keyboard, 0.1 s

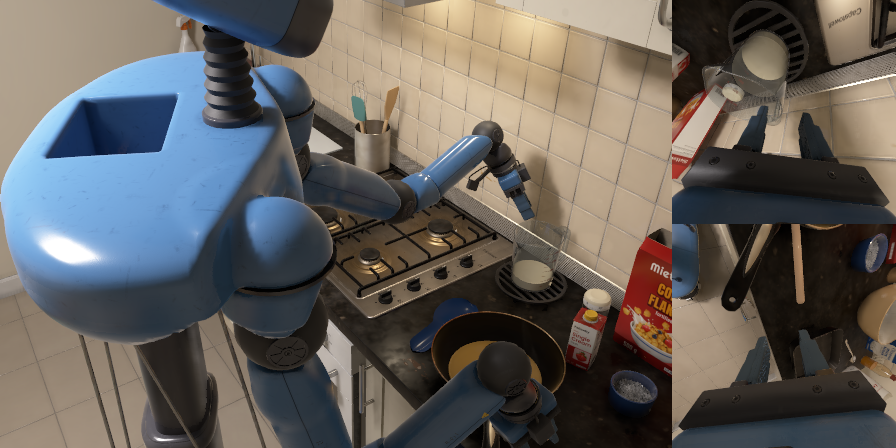R 310 881 686, 38 91 13, 79 -40 47, 42. L 463 874 1391, 50 85 -12, 11 8 99, 44. Base. Camera 1066, -1 55 84, 100 2 0

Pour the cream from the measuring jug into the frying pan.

L> d5 f8 s2 e1
